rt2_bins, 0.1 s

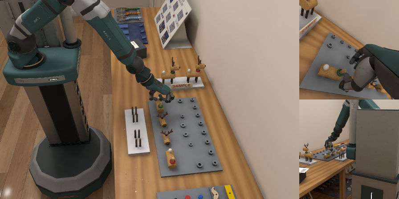R 235 572 899, 0 1 -100, 32 95 1, 20, tips 17 23 106, 17 71 108, 6 44 70. Base. Camera 1015 403 1707, -70 10 -71, 13 99 2

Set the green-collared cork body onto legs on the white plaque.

0 127 128 136 128 128 128 204 128 128 128 128 128 128 128 128 128 128 128 128
